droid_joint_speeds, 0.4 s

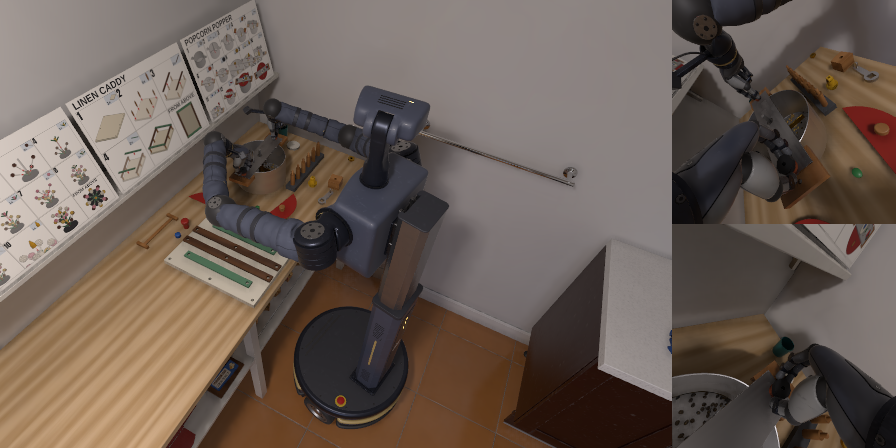R joints 66 24 -50 66 20 -98 75, 702 -284 1002, 0 -1 -100, 61 -79 0, 26, tips 16 25 125, 24 65 125, 6 67 125, -10 43 56, -22 42 51. L joints 78 10 -74 55 97 -66 -44, 635 -37 1001, 0 0 -100, -14 99 0, 25, tips 14 -26 124, 23 -66 125, 6 -67 126, -10 -43 56, -22 -41 51. Torso joints 742. Base. Camera -334 761 2090, 36 -56 -75, -79 -60 7

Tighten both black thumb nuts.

[-0.15, 0.37, 0.08, 0.36, 0.50, 0.66, -1.08, 0.61, -0.001, -0.015, 0.000, 0.000, 0.011, 0.003, 0.000, 0.010, 0.000, 0.000, -0.003, 0.014, -0.001, -0.002, 0.010, 0.07, 0.25, -0.31, 0.73, -0.88, 0.45, 2.05, 0.61, 0.000, 0.009, 0.000, 0.002, -0.018, -0.001, 0.000, -0.014, -0.002, 0.000, 0.005, 0.016, 0.000, 0.004, 0.012, -0.001, 0.000, 0.000, 0.000]
